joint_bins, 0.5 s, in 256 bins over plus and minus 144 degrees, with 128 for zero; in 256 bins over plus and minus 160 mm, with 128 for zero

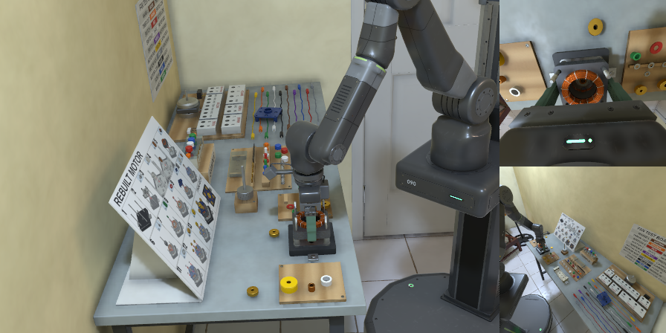R joints 9 47 94 0 39 38, 514 -135 50, 0 0 -100, -73 -69 0, 86. Torso joints 492. Base. Camera 1355 616 826, -58 -66 -47, -71 70 -9

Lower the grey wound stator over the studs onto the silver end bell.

128 128 128 128 128 128 222 128 128 128 128
